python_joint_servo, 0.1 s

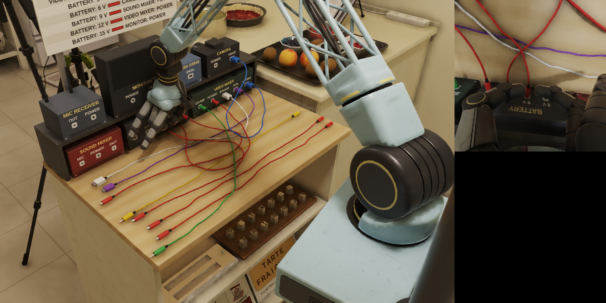R joints 22 45 13 94 -19 32 -84, 805 -174 65, 17 -6 -98, 9 100 -4, 15, tips 0 -20 158, 30 125 157, 0 18 160, -30 124 157. Torso joints 493. Camera -56 687 832, 48 -65 -59, -81 -59 0
arm.servo_j([0.376, 0.790, 0.218, 1.648, -0.326, 0.561, -1.459])
arm.gripper.move(0.015)
arm.move_thumb(0.000, -0.020, 0.158)
arm.move_index(0.030, 0.125, 0.157)
arm.move_middle(0.000, 0.018, 0.160)
arm.move_ring(-0.030, 0.124, 0.157)
torso.move(0.493)

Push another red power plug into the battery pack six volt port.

arm.servo_j([0.391, 0.710, 0.242, 1.715, -0.315, 0.580, -1.470])
arm.move_thumb(0.000, -0.020, 0.157)
arm.move_index(0.030, 0.124, 0.158)
